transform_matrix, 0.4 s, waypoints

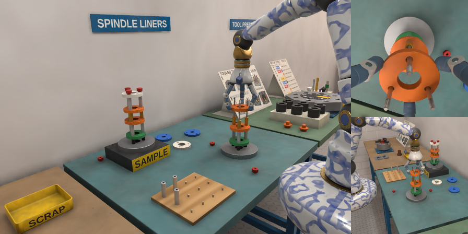R 490 -107 1020, 0 1 -100, 100 -2 0, 75, tips 0 -45 147, 39 23 147, -40 23 146. Base. Camera -78 755 1289, 71 -64 -29, -68 -73 -4
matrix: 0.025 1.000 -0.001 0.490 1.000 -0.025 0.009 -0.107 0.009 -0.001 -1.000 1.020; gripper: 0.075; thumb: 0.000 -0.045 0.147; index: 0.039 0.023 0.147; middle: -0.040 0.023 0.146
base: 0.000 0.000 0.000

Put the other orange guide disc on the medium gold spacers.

matrix: 0.024 1.000 0.002 0.491 1.000 -0.024 0.008 -0.106 0.008 0.002 -1.000 0.986; gripper: 0.060; thumb: 0.000 -0.036 0.145; index: 0.028 0.016 0.145; middle: -0.028 0.016 0.144
